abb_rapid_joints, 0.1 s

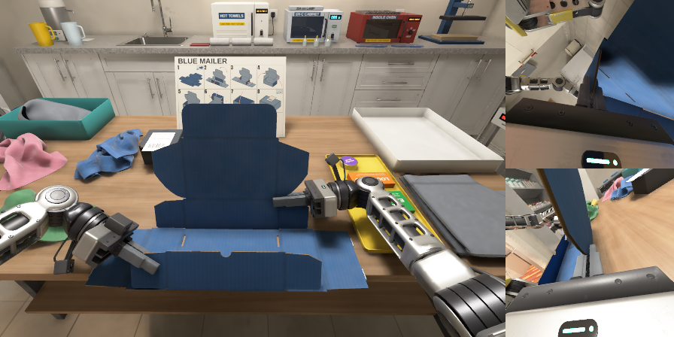R joints 43 15 -26 47 113 -84 104, 539 -58 872, -3 99 -10, 95 0 -33, 3. L joints 36 52 -46 83 123 -85 120, 391 192 845, -28 -83 -48, 86 0 -51, 2. Torso joints 382. Base. Camera 127 0 1270, 80 0 -59, 0 -100 0
T_ROB_R: MoveAbsJ [43.2,15.2,-25.8,46.8,113.1,-83.9,104.3], vmax, fine, tool0;
T_ROB_R: g_MoveTo 2.8;
T_ROB_L: MoveAbsJ [36.3,52.1,-46.5,83.0,122.5,-85.4,120.3], vmax, fine, tool0;
T_ROB_L: g_MoveTo 2.3;
Set_torso [382.2];
Set_base [0.0,0.0,0.0];

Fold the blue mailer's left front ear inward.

T_ROB_R: MoveAbsJ [43.3,15.1,-26.0,46.5,113.0,-84.1,103.9], vmax, fine, tool0;
T_ROB_R: g_MoveTo 0.0;
T_ROB_L: MoveAbsJ [29.8,57.9,-42.2,93.7,120.7,-75.5,112.0], vmax, fine, tool0;
T_ROB_L: g_MoveTo 0.0;
Set_base [-0.1,0.1,0.0];
